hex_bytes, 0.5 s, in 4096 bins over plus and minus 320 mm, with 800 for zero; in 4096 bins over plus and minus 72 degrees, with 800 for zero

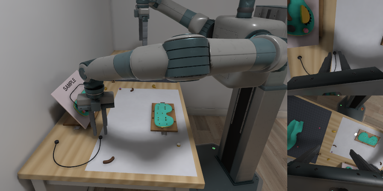R -4 221 1066, 0 100 0, 15 0 -99, 128. L -174 483 607, 0 100 0, 99 0 17, 30. Base. Camera 516, 0 47 88, 100 0 0

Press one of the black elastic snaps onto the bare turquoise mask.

8008008008008008000007FC7F0858800800800C4E800800800
